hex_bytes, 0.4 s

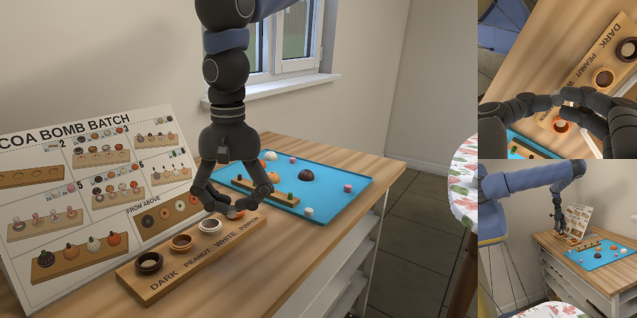R -18 307 506, 1 100 1, -99 1 16, 8, tips 0 -18 159, 15 13 160, -15 14 160. Base. Camera 415, -1 37 93, 100 1 0

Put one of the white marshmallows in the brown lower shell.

AB8BE07FF7F87EE804F41800800800800800800800800800800800800
